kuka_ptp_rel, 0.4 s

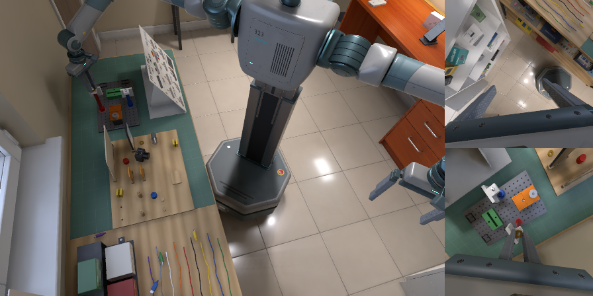R joints 62 94 -90 85 -85 62 -105, 365 -752 936, 1 0 -100, 100 8 1, 19. L joints 144 84 -128 113 101 -102 29, 432 533 1218, 0 0 -100, 0 -100 0, 128. Torso joints 837. Base. Camera 930 214 1928, -49 -23 -84, -48 87 5

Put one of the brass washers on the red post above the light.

R: PTP_REL {A1 -0.10, A2 0.28, A3 0.54, A4 0.54, A5 -0.41, A6 0.38, A7 8.07}
R: GRIP(0.0)
L: PTP_REL {A1 0.05, A2 0.13, A3 0.02, A4 -0.04, A5 -0.05, A6 -0.08, A7 -0.12}
